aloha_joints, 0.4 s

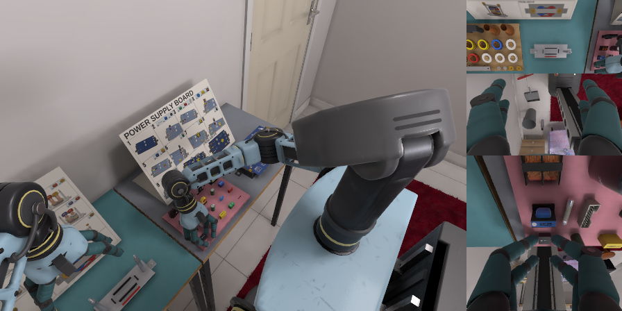R joints 63 14 -82 85 -93 97 -20, 356 0 35, -42 0 -91, 1 -100 0, 19, tips 19 -17 131, 19 18 131, -19 17 131, -19 -17 131. L joints 126 69 -99 116 -67 107 -41, 383 282 319, 0 0 -100, 0 -100 0, 112, tips 19 66 131, 19 -66 131, -19 -66 131, -19 66 131. Torso joints 680. Base. Camera 70 247 814, 41 -55 -73, -79 -61 2
[2.198, 1.208, -1.720, 2.022, -1.172, 1.862, -0.713, 1.00, 0.019, 0.066, 0.131, 0.019, -0.066, 0.131, -0.019, -0.066, 0.131, -0.019, 0.066, 0.131, 1.108, 0.248, -1.432, 1.485, -1.615, 1.698, -0.345, 0.17, 0.019, -0.017, 0.131, 0.019, 0.018, 0.131, -0.019, 0.017, 0.131, -0.019, -0.017, 0.131, 0.680, 0.000, 0.000, 0.000]

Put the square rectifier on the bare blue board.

[2.198, 1.207, -1.720, 2.021, -1.172, 1.862, -0.713, 1.00, 0.019, 0.066, 0.131, 0.019, -0.066, 0.131, -0.019, -0.066, 0.131, -0.019, 0.066, 0.131, 1.106, 0.248, -1.433, 1.483, -1.615, 1.696, -0.348, 0.01, 0.019, -0.015, 0.131, 0.019, 0.015, 0.131, -0.019, 0.012, 0.130, -0.019, -0.012, 0.130, 0.679, 0.000, 0.000, 0.000]
